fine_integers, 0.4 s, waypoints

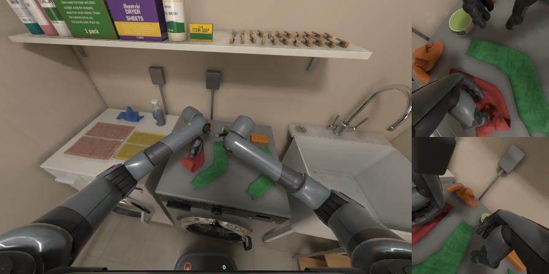R 599 -109 958, 0 1 -100, 100 2 0, 37, tips 16 20 123, 26 74 125, 6 74 125, -15 74 121. L 563 60 902, -54 26 -80, -71 35 60, 30, tips 17 -24 124, 26 -70 125, 6 -70 124, -15 -71 121. Base. Head 0 46. Camera 131 0 1477, 70 0 -72, 0 -100 0
59928,-10851,95783,-21884,-22424,-133,3749,1634,1997,12350,2600,7397,12453,560,7395,12494,-1500,7410,12144,56314,5976,90182,14211,-22854,-7653,2985,1668,-2388,12352,2562,-6999,12466,560,-7048,12427,-1473,-7089,12075,0,0,0,11,7985

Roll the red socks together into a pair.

59922,-10849,95790,-21887,-22425,-131,3749,1642,2041,12352,2571,7339,12449,560,7334,12490,-1473,7360,12140,56353,5880,91739,14377,-24236,-6186,4158,1663,-1522,12345,2665,-7829,12467,560,-7783,12429,-1574,-7805,12076,-4,0,-1,9,7986
